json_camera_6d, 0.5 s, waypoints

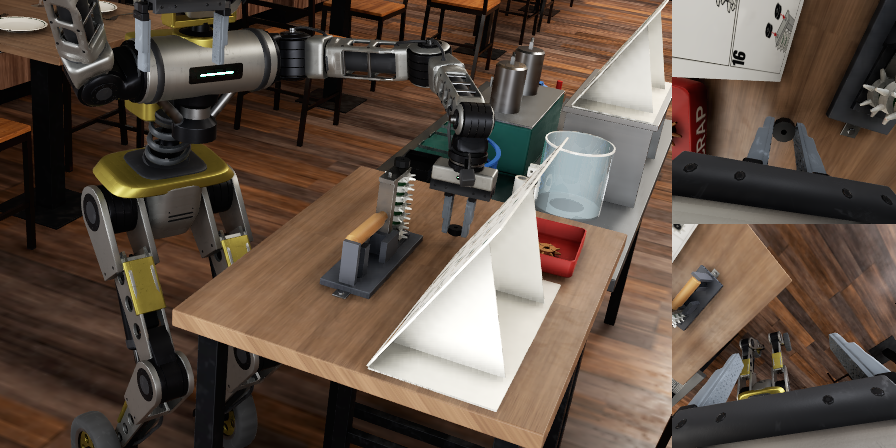R -224 -240 1351, -10 90 42, -80 19 -58, 110. L 221 7 1712, -10 90 42, -93 -23 28, 26. Base. Camera 741, 10 -90 -42
{"right": {"position": [-0.224, -0.240, 1.351], "rotation": [0.599, 0.392, -0.699, -0.795, 0.185, -0.577], "gripper": 0.110}, "left": {"position": [0.221, 0.007, 1.712], "rotation": [-0.344, 0.365, -0.865, -0.934, -0.228, 0.276], "gripper": 0.026}, "base": [0.000, 0.000, 0.000]}

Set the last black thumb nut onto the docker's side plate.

{"right": {"position": [-0.224, -0.240, 1.351], "rotation": [0.599, 0.392, -0.699, -0.795, 0.185, -0.577], "gripper": 0.110}, "left": {"position": [0.226, -0.088, 1.664], "rotation": [0.584, 0.398, -0.708, -0.806, 0.179, -0.564], "gripper": 0.014}, "base": [0.000, 0.000, 0.000]}
